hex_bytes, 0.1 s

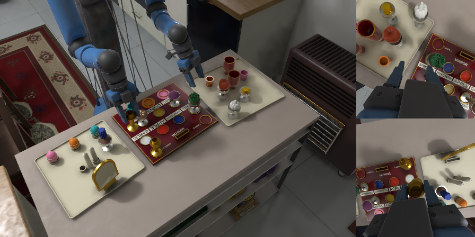R -193 838 714, 21 94 -27, -79 -1 -62, 43. L 61 896 966, 35 92 -20, -59 5 -81, 58. Base. Camera 1029, -2 77 64, 100 2 0

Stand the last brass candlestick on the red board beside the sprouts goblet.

8356E686580080080098185A70683A7E87C5843619800800800
